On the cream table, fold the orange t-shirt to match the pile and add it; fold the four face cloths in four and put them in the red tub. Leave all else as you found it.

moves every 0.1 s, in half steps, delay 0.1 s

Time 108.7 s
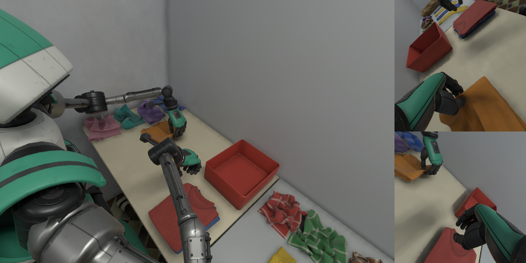C539 R498637362499600500563500578015t515532624i521562625m504562625r488563622l472564609e509589261 L481654438486598514431480570001t516458622i521442625m504442625r488446621l473444609e393615436

L492456506493500495500i500512496r500502500l500502500
L490454507493500495500
L490452507493500495500
L488452508492500493500
L490452507492500493500
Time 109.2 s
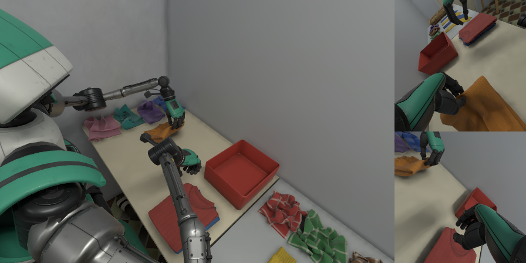C539 R498637362499600500563500578015t515532624i521562625m504562625r488563622l472564609e509589261 L480643439491599509431488571000t517458622i522442626m504443625r488448622l472446609e390613438

L492452506492500493500
L492452506492500493500
L493454504492500493500
L494454501492500493500
L495452498491500491500
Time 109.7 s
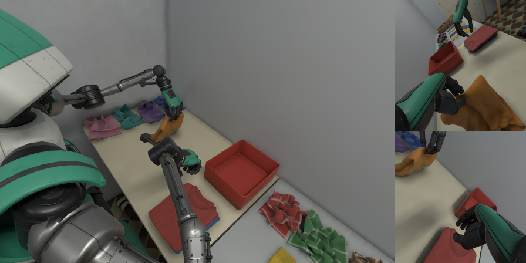C539 R498637362499600500563500578015t515532624i521562625m504562625r488563622l472564609e509589261 L478631440498600502430497572000t517458622i522442626m504443625r488448622l472446609e389610439

L496448497491498491500
L498446496491496491500e493486508
L499444494490494489500
L498444492490492489500
L500444491488492490500
